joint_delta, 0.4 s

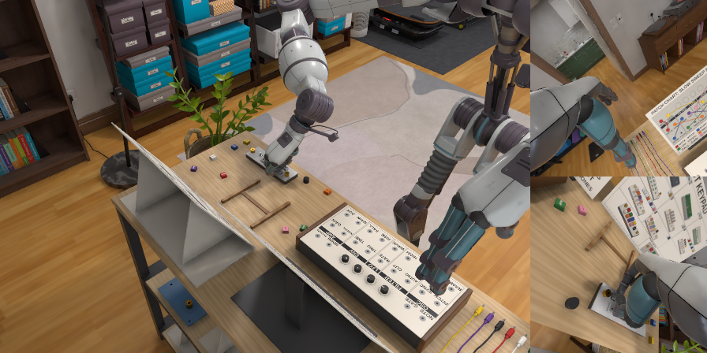R joints 79 51 -94 115 30 -79 63, 609 -229 32, -9 -35 -93, 99 9 -13, 0, tips 24 48 133, 28 65 135, 9 56 79. L joints 99 64 -60 88 73 -80 20, 771 488 483, 0 0 -100, -100 0 0, 119, tips 22 14 152, 30 -130 154, 6 -130 154. Torso joints 534. Base. Camera 1186 668 936, -38 -65 -66, -86 52 -1

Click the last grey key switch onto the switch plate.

R499500500499499500500501t501503499i500498499m500500502 B500500500
